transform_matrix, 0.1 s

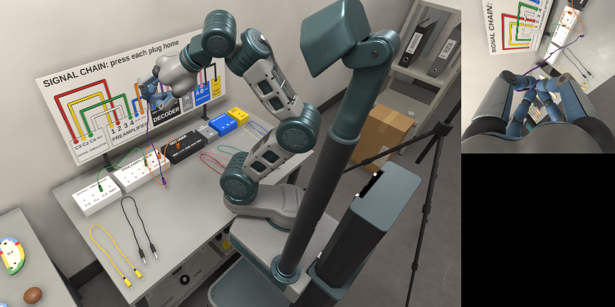R 406 242 538, 60 30 -74, -78 44 -45, 9, tips 0 -18 156, 9 0 152, 0 10 152, -17 0 156. Base. Camera -173 575 965, 48 -54 -70, -71 -70 6
matrix: -0.190 -0.775 0.602 0.406 -0.844 0.443 0.303 0.242 -0.502 -0.450 -0.738 0.538; gripper: 0.009; thumb: 0.000 -0.018 0.156; index: 0.009 0.000 0.152; middle: 0.000 0.010 0.152; ring: -0.017 0.000 0.156
base: 0.000 0.000 0.000

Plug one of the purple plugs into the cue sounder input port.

matrix: -0.190 -0.775 0.602 0.406 -0.844 0.443 0.304 0.242 -0.502 -0.450 -0.738 0.538; gripper: 0.000; thumb: 0.000 -0.008 0.151; index: 0.000 0.000 0.147; middle: 0.000 0.001 0.147; ring: 0.001 0.000 0.146
